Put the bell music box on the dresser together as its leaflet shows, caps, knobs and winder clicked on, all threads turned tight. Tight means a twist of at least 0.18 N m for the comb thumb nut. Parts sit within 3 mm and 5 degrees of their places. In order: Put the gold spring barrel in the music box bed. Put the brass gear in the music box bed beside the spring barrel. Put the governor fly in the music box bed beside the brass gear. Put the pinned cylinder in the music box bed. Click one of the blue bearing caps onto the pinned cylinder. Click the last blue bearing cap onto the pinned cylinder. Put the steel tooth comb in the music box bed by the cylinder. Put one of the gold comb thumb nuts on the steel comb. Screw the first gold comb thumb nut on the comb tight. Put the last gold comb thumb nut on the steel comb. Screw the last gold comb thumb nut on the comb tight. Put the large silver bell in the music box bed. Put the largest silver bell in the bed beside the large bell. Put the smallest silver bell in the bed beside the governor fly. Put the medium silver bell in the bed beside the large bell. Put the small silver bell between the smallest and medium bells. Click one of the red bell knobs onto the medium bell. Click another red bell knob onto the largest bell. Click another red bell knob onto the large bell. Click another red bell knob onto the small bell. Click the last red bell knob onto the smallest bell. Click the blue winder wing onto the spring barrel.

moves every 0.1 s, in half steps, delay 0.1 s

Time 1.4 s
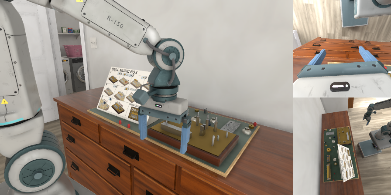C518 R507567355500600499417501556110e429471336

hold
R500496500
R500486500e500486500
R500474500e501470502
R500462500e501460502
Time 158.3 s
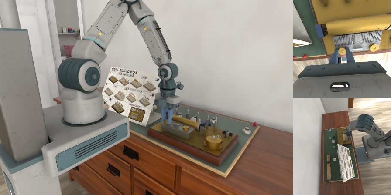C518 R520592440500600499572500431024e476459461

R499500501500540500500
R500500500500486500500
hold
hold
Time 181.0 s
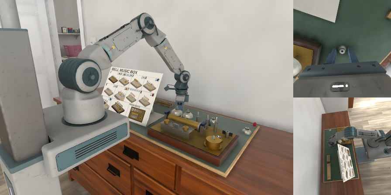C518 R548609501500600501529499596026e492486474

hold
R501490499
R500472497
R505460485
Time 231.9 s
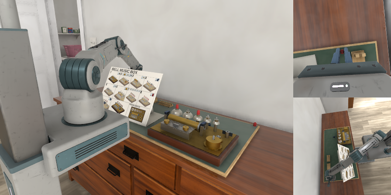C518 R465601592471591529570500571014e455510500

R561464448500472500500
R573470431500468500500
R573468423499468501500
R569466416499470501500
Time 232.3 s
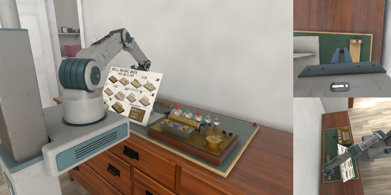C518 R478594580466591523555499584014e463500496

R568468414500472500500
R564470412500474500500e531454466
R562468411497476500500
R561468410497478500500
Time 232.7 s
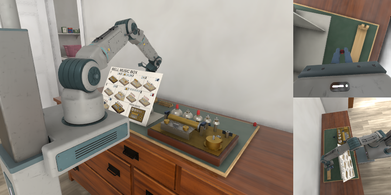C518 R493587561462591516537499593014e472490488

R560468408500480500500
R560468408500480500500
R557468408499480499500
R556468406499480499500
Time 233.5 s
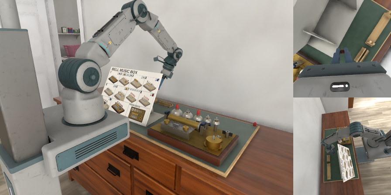C518 R517572521459591504508499600014e484473470

R554482402499484499500
R554494402499484499500
R553504401499484501500
R552510399499484501500
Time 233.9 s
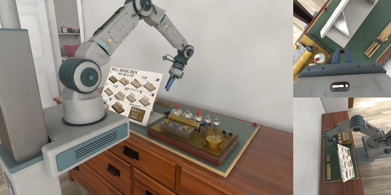C518 R529570499460591499496500600014e489468461

R552510399500484500500
R550508401499486499500
R550508401499486499500
R549510405500486500500
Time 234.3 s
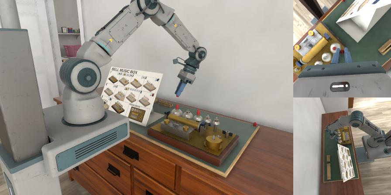C518 R540571477460591494485500599014e495467454

R544514414500488500500
R531526436499492499500e523514490
R519538461499496499500
R508534485
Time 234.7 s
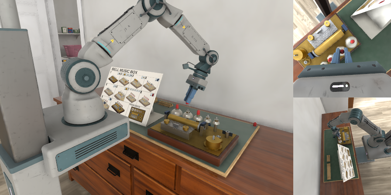C518 R548576461460591491477500597014e502469448

R503524494
R500510500
R499504501
hold
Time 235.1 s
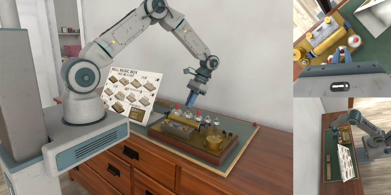C518 R548580460461591491477500597014e504472449

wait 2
R500500500
R503502500
R503506500
R501510499
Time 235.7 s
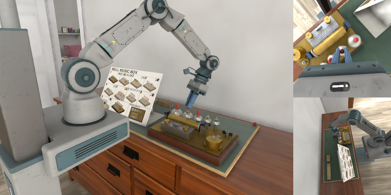C518 R549581460461591491477500597014e504472449

R500512500
R500512500
R500512500
R501510499
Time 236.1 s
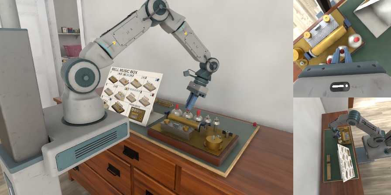C518 R548583460460591491477500597014e505474449

R501508499
R500500500
hold
hold
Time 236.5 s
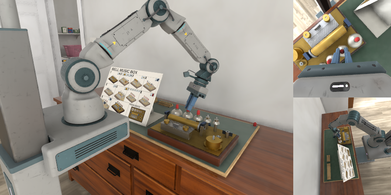C518 R548584460460591491477500597014e505474449

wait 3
R499514499
R496528498
R496530498
R497526500
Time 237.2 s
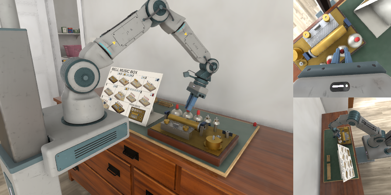C518 R548584460461592491477500597014e506474449

R500514500
R501502499
R503498500
hold
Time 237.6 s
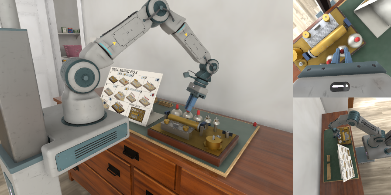C518 R548584460460591491477500597014e506474449

hold
R500500500500500500500
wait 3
R500500500500500500522
hold
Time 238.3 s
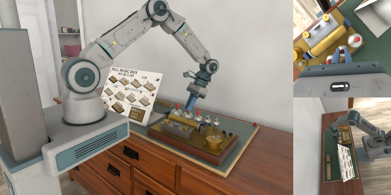C518 R548584460460591491477500597014e505474449

hold
hold
R500494500
R501476499
R499458499
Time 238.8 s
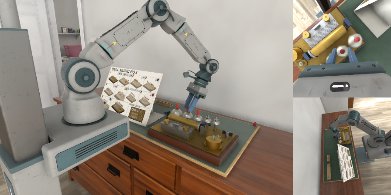C518 R548584460460591491477500597036e505474449

R490448501
R473452500500498500500
R452470500500498497500
R431490501500496497500
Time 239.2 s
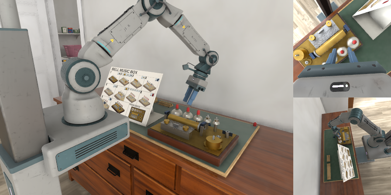C518 R546574460461591490476500597036e500467447

R409506501500494497500
R399516502501494499500
R395520503501494499500
R394520505500494497500
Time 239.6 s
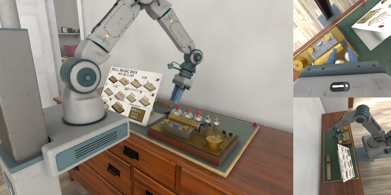C518 R528575460463592490473500596036e490458446

R393520508500494497500
R395518509500494497500
R396518510502492496500
R397522515502492496500
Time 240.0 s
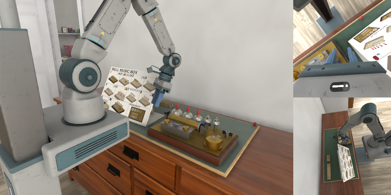C518 R505579462466593488468500595036e479452446

R400528518502492496500
R404536522500492497500
R407542525502490496500
R409544531502490496500
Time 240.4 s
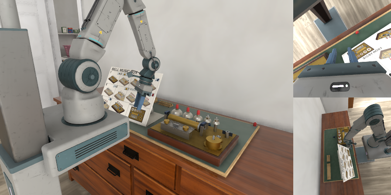C518 R483585466470595487462500593036e471449450

R415544540502490496500
R427542542504490496500
R447542537504490496500
R468536527
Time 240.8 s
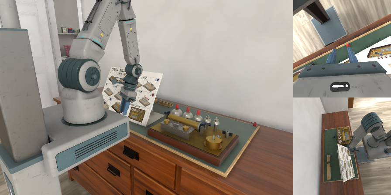C518 R465595474474596487455500589036e467454460

R487528515501498499500
R498518504
hold
hold
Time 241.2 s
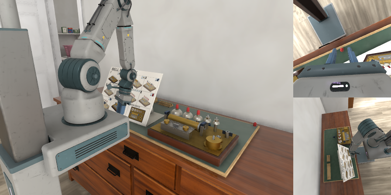C518 R460601477476596487452500588036e467459466

R500500500
hold
R501504499
R504514499
R504524499
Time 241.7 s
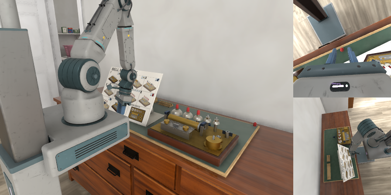C518 R460602477476596487453500588036e467459467

R503532500
R500534500
R500528500
R501518499
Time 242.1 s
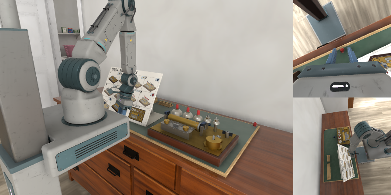C518 R461608477476596487452500588036e471464471

hold
hold
hold
R500500500500500500464
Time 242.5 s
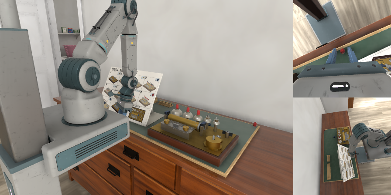C518 R461610477476596487453500588036e473466472

hold
hold
hold
R500492500
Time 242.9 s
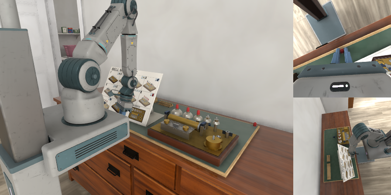C518 R461610477476596487453500588014e473466472

R500476500
R499458499
R499442499
R506440497499502501500
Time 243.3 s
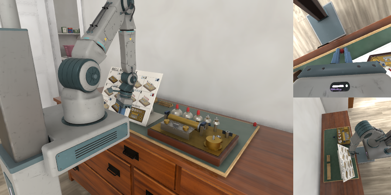C518 R461604477476596487453500588014e470462469

R523452493499510501500
R545466487500522500500
R563470480500532500500
R573468477500536500500
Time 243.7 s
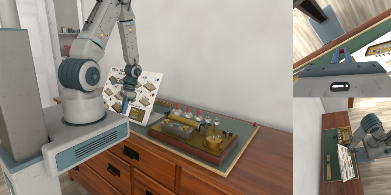C518 R468594475475596490463500593014e467454460

R576466477500536500500
R576468477500538500500
R578474475500538500500
R578480475500538500500
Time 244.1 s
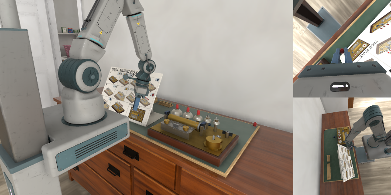C518 R484587470473596498490500600014e471450450

R579484477500538500500
R578486475500538500500
R578486475500536500500
R578488475500536500500
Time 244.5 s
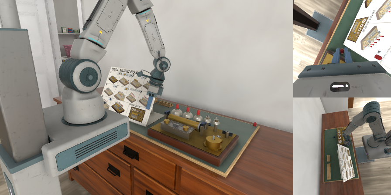C518 R501583464473596505519500598014e477450445

R576488477500538500500
R576486477500538500500
R579486477500538500500
R579488477499538499500e521512497
